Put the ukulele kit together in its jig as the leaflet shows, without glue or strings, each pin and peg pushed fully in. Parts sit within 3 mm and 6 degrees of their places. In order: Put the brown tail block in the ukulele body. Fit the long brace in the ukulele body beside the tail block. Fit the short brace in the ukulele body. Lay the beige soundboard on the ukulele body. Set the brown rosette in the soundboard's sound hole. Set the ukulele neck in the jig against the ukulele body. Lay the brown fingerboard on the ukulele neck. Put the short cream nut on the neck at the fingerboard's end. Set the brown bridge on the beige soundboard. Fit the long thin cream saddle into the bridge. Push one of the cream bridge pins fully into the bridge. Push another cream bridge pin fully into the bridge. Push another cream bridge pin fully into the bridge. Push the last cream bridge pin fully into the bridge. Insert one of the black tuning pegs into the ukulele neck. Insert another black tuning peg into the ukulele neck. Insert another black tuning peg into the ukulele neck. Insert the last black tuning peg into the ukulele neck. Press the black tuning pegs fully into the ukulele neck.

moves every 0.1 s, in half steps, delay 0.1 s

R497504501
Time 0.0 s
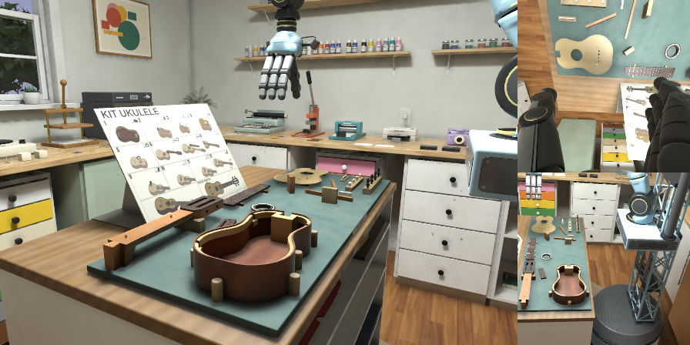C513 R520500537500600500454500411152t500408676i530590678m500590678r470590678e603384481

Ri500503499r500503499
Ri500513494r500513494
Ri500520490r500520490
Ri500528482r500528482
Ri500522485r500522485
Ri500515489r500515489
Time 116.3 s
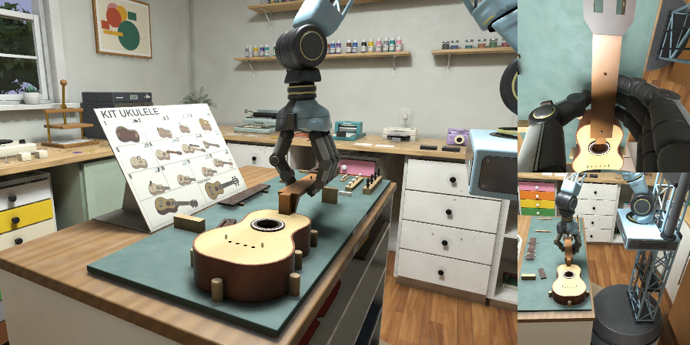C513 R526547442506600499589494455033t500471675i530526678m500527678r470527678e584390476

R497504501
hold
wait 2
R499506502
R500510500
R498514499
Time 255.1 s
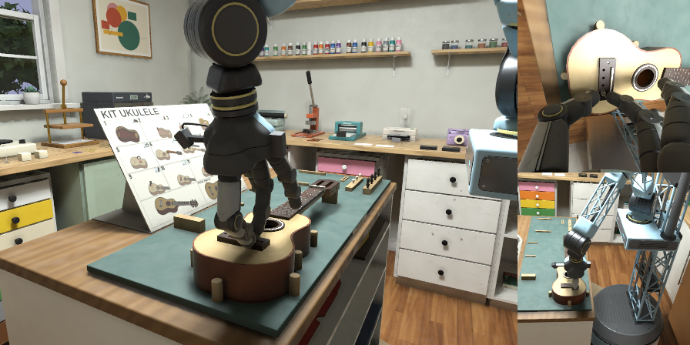C513 R499549379512597522544475586009t500481675i530598675m500514677r470597675e567403388

Ri500519487r500517489
Rt500499500i500515489r500512490
R498496504i500510492r500510492
R501484507i500506495r500508494
R505480516i500503497
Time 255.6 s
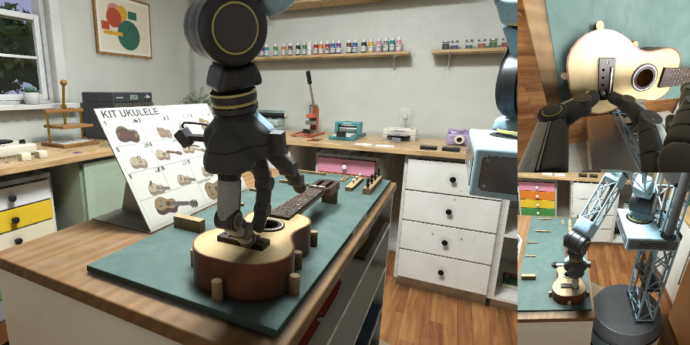C513 R499548379512597522544475586012t500481676i530622659m500516678r470622659e568403389

R511490523r500501499
R509500522r500501499
R504504513
R500506504r500503497
R497508501
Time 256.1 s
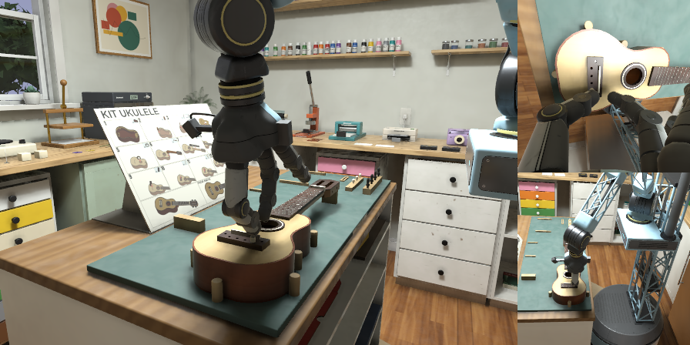C513 R501546383512597522544475586012t500481676i530624657m500517678r470623659e570400391

R497508501
Rm500501501
Rt500499501
R497506501
hold
R500488504t500497502
R504456513500504500500t500496502
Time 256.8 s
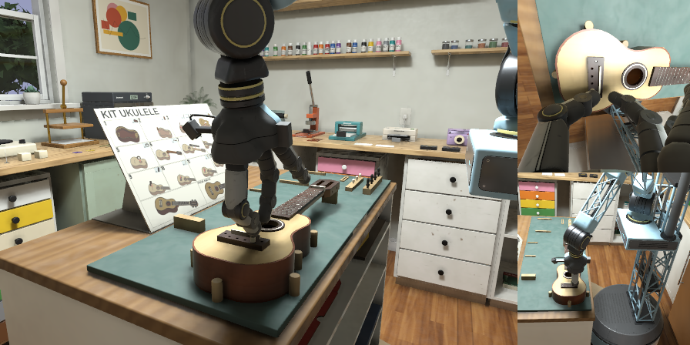C513 R501546383512597522544475586012t500482675i530624657m500518678r470622659e570400391

R518438540499510502500t500498501
R537448577497520501500
R551474607497528501500t500500499
R557490618497530501500
R561498618497530501500
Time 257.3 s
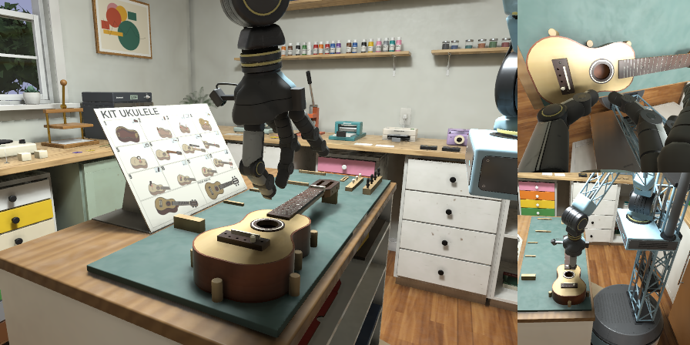C513 R510535400513597518557477579015t500479676i530624657m500518678r470622659e579390400

R559500617496532503500
R558502619496532503500
R558502619499530502500
R559502617499530502500
R558502617499532502500
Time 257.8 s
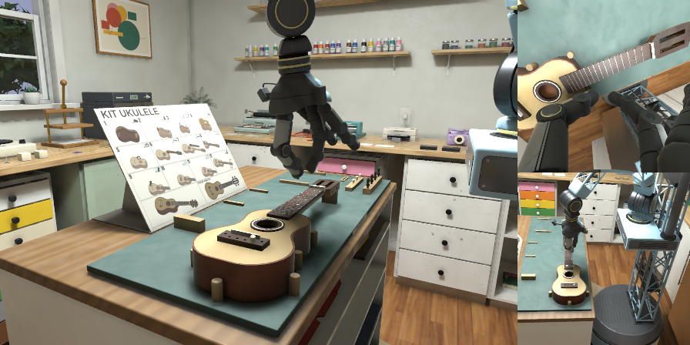C513 R525534430515598511577482561015t500479676i530624657m500518678r470622659e587382415

R559504617499532502500
R558504619499530502500
R559502617501530503500
R557502618500530504500
R559502617500530504500
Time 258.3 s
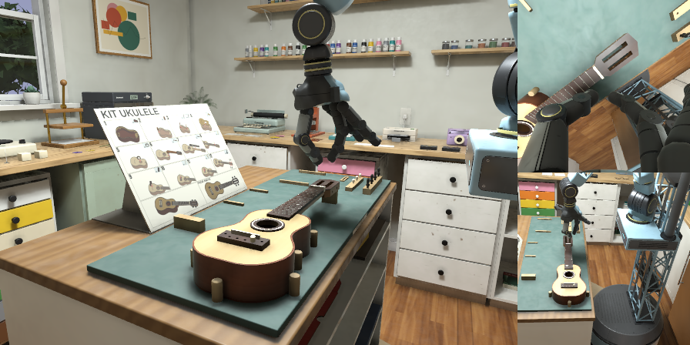C513 R540534460514599505591485538015t500479676i530624657m500518678r470622659e594378427

R559502617501530503500
R559502617501532503500
R558504619501532503500
R558504619501530503500
R559502617501530503500
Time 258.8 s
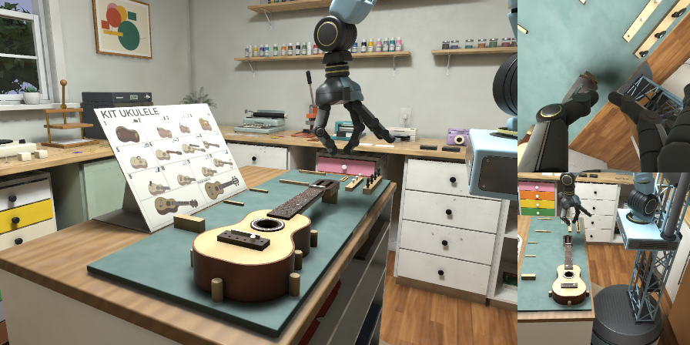C513 R556534490510599500599490511015t500479676i530624657m500518678r470622659e596377438

R559506617503530504500
R559512617503530504500
R552530609504528502500
R543554591502524501500
R535574569502518501500
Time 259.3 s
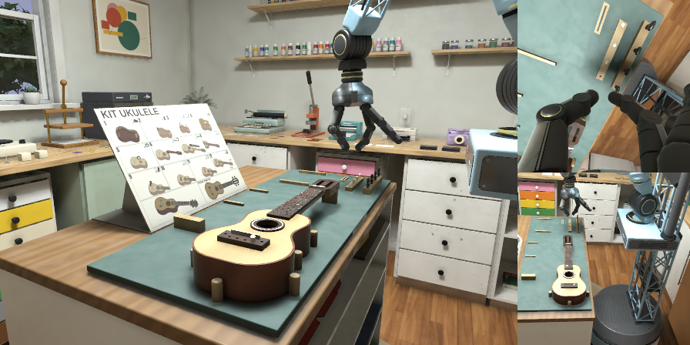C513 R570538518507600498599493485015t500479676i530624657m500518678r470622659e591380452

R519590541502510501500
R507594517
R498578504
R498554499
R500528500502500501500
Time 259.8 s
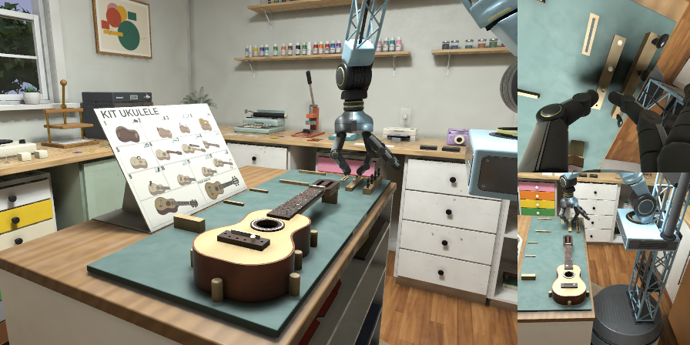C513 R574558526507600498598493479015t500479676i530624657m500518678r470622659e576392469

hold
hold
R496516498
R495530497
R496528498498500499500
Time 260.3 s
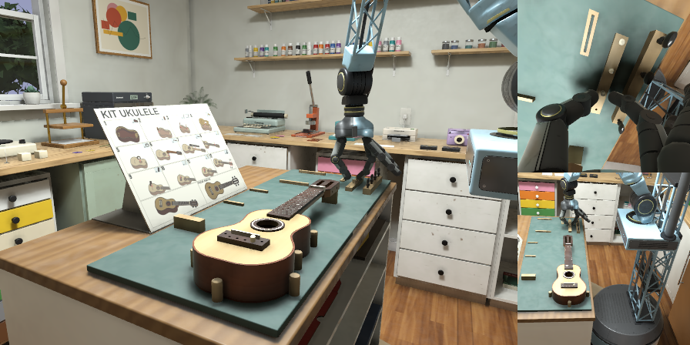C513 R574562525506600498598494479015t500479676i530624657m500518678r470622659e574393471

hold
hold
hold
hold
R498502504
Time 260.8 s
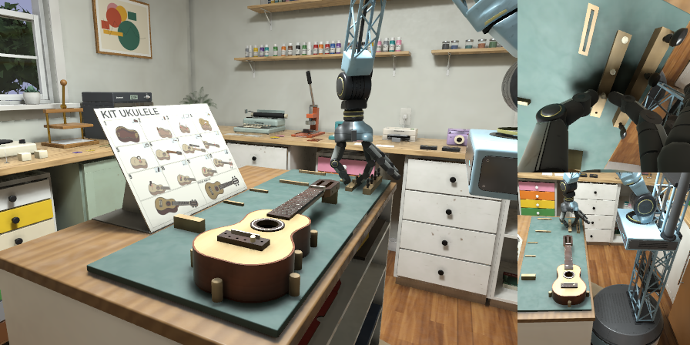C513 R574564525507600498598493479015t500479676i530624657m500518678r470622659e572395473

R498502504499500502500
hold
hold
hold
Rt500501500m500497500r500502498
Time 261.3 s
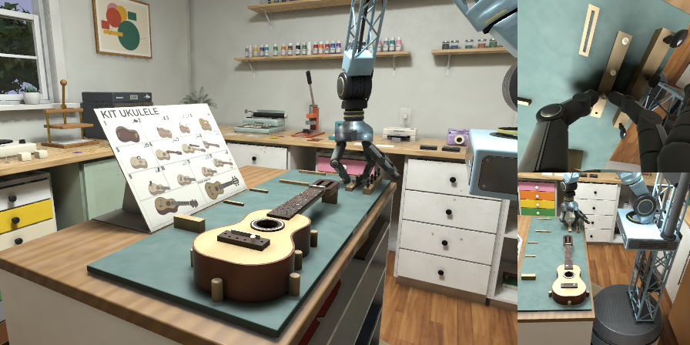C513 R574564525506600497598494479015t500479676i530624657m500518678r470622659e573395474

Rt500505500m500494500
hold
Rt500505500m500494499r500503497
Rt500505500m500493499
Rt500505500m500497499
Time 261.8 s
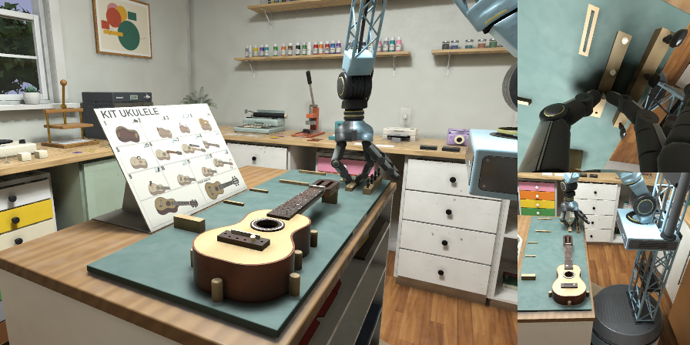C513 R574564525506600497598494479006t500484676i530624657m500513679r470621660e573395474

Rt500502499i500499501m500494498r500503497
Rt500504497i500497503m500490495r500500499
R497500501t500506496i500493506m500485493r500496503
R497478501t500506497i500492506r500493505
R494448499i500492506r500494504
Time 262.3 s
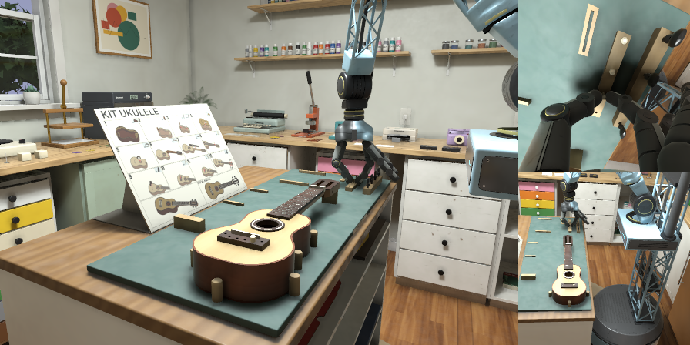C513 R574563525506600497598494479003t500486675i530620661m500512678r470615665e573395474

R487422482501494498500i500492506m500487495r500496503
R475416461501490498500t500506498i500492505e579434410
R460434433499482497500i500492505m500489496r500501499e582440414
R449458411498476495500i500492505e569454421
R439482395498472495500i500492505m500488495e550466424
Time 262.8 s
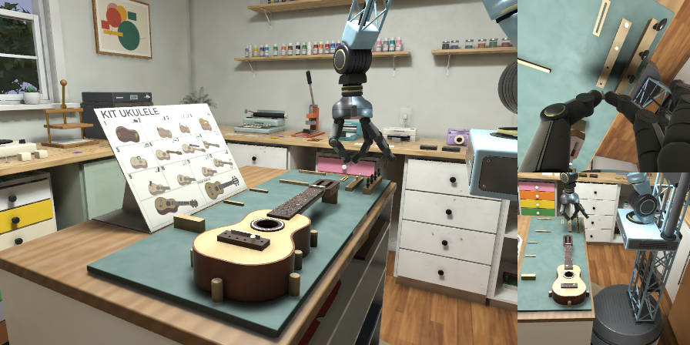C513 R568545515506600499599493488003t500485675i530608669m500511678r470607671e584384458

R433494388500470496500i500492504
R434500386499470497500i500492504
R433500388499470497500i500493504
R433500388499470497500
R433500388499470497500
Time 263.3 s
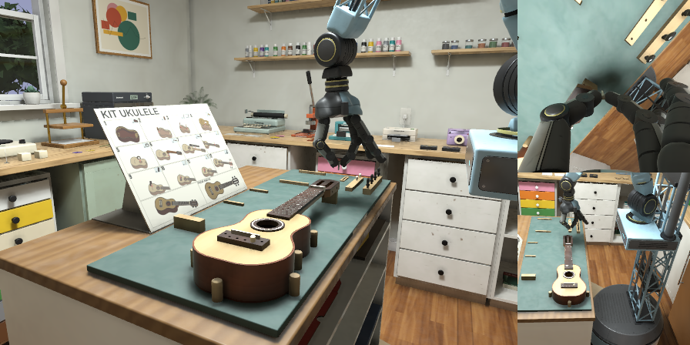C513 R553543486510599502598490514003t500485675i530597675m500511678r470603674e588381441

R433500388499470497500
R435500389500470496500
R436500387500470496500
R434500386499470497500
R433500388499470497500
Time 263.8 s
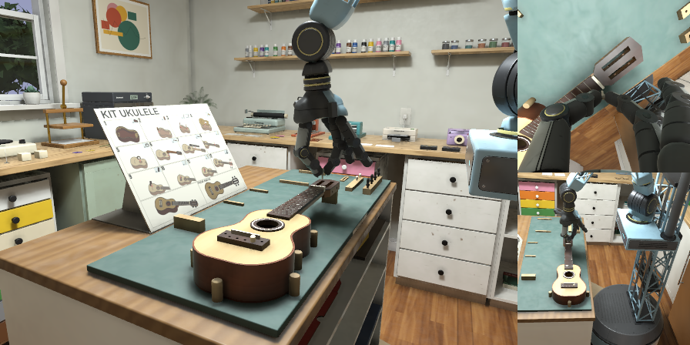C513 R537542456513599506591486540003t500485675i530595676m500511678r470603674e587381428

R433500388499470497500
R434502386499472497500
R436500387501472498500
R435500389501470498500
R435500389501470498500
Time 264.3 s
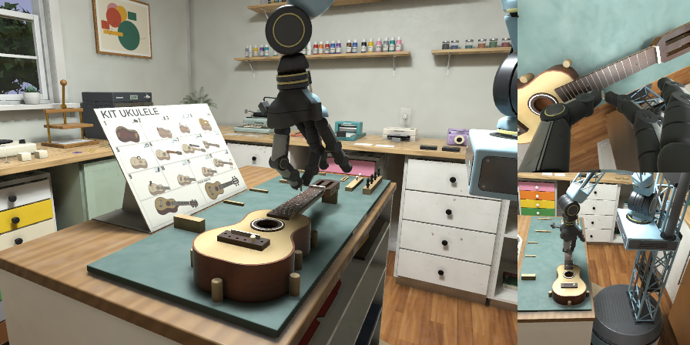C513 R521541427513599511577483561003t500485675i530595676m500511678r470603674e582385415

R434500386501470498500
R434500386501470498500
R436502387501470498500
R435504389501470498500
R441508396501472498500
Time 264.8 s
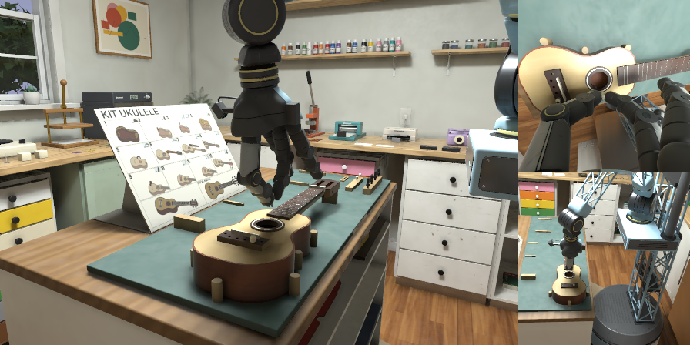C513 R505541398512598516557480579003t500485675i530595676m500511678r470603674e576392401

R446514408500476500500
R462526438500484500500e492518471
R480534468500492500500
R493530492
hold
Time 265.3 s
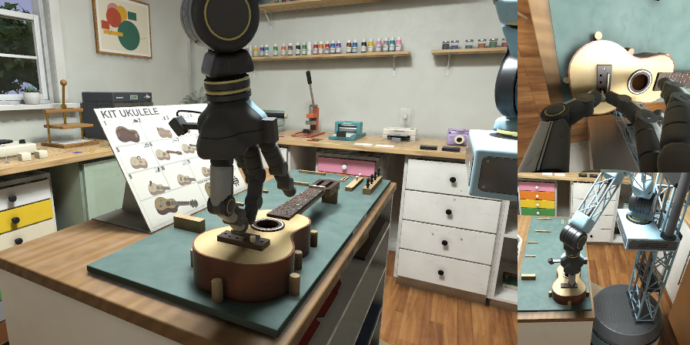C513 R496546381511598519544478587003t500485675i530595676m500511678r470603674e568401392

hold
hold
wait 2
R497504501
R496508503
R496510503499498502500
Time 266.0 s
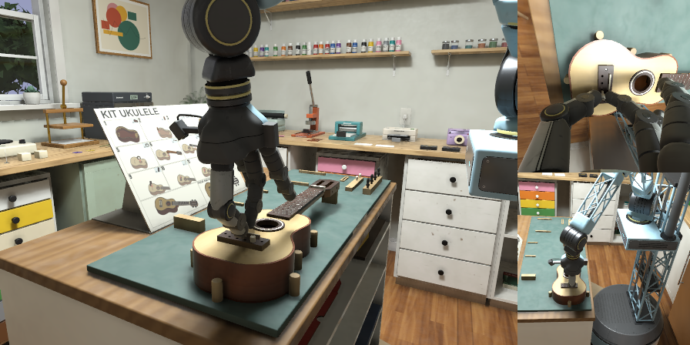C513 R496546380510598519544479587003t500485675i530595676m500511678r470603674e567402392

R497510501
R498508499501500498500
R498508499504500497500
R497508501504500497500
R498506499505500498500
